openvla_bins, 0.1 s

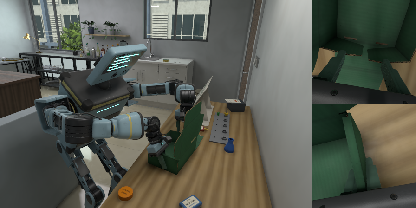R 43 286 911, 33 94 12, -52 29 -80, 9. L 159 154 1088, -1 94 34, -82 -20 53, 66. Base. Camera 614, 2 -94 -35

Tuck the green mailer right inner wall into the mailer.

128 128 128 128 128 128 48 128 128 128 128 128 128 155 128 128 128
